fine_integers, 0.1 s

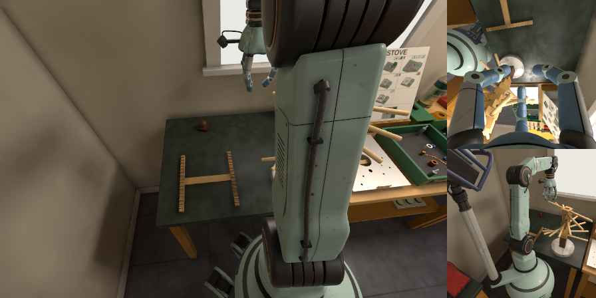R 267 -313 359, -13 7 -99, 10 -99 -8, 44, tips 0 -30 147, 26 15 147, -26 15 147. Base. Head -52 51. Camera 22 150 682, 39 -49 -78, -79 -62 0
26679,-31272,35858,-30533,-1646,1898,4407,0,-2983,14696,2623,1513,14683,-2579,1531,14656,0,0,0,-9066,8913

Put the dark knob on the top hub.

30180,-31487,31753,-30708,-313,1510,4410,0,-2991,14694,2657,1485,14677,-2579,1558,14652,3,-5,0,-9063,8914
